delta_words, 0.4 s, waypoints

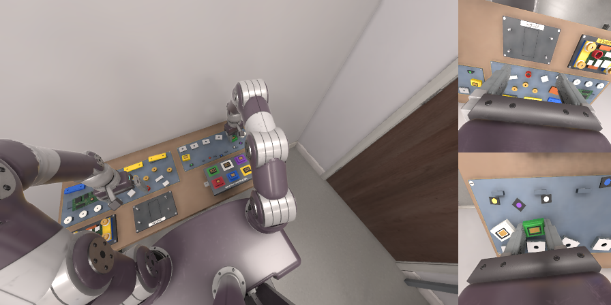R 26 719 572, 0 100 0, -83 0 -56, 39. L -366 574 187, 0 100 0, -90 0 -43, 94. Base. Camera 738, 0 84 55, 100 0 0

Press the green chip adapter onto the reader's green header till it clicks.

R left 62 up 38 near 128 cw 5 close 11 L right 0 B500500500
